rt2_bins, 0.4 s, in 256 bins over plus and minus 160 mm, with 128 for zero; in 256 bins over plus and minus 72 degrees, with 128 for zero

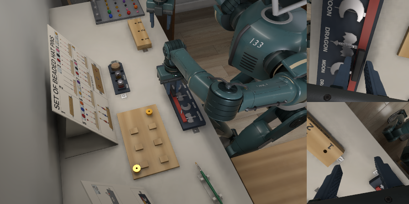R 347 -315 132, 1 0 -100, -89 46 -1, 60. L 384 -11 39, 0 0 -100, 100 3 0, 25. Base. Camera 612 661 843, -14 -61 -78, -97 25 -3

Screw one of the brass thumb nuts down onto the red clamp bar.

0 128 128 128 128 128 128 115 131 130 143 128 128 134 195 128 128 128
